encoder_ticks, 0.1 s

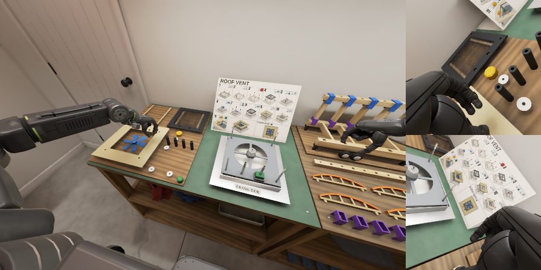R joints 105 72 -95 91 106 -64 -18, 541 -361 226, -1 0 -100, 81 58 0, 24, tips 13 14 105, 13 65 106, 5 37 62, -8 33 56, -18 32 50. L joints 111 77 -121 100 87 -42 11, 533 383 111, 0 -1 -100, -97 26 0, 22, tips 13 -22 104, 20 -56 105, 6 -57 105, -8 -34 55, -18 -33 50. Torso joints 726. Base. Camera 134 22 542, 71 19 -68, 26 -97 0
3245,2873,965,3085,3257,1319,1838,24,13,14,105,13,65,106,5,37,62,-8,33,56,-18,32,50,3308,2919,670,3188,3039,1575,2168,22,13,-22,104,20,-56,105,6,-57,105,-8,-34,55,-18,-33,50,726,0,0,2048

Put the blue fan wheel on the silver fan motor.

3246,2872,965,3085,3256,1319,1839,24,13,13,105,13,64,106,5,37,62,-9,34,55,-18,33,50,3286,2974,687,3094,3050,1573,2132,21,13,-22,104,20,-56,105,6,-57,106,-8,-34,55,-18,-33,50,726,0,0,2048
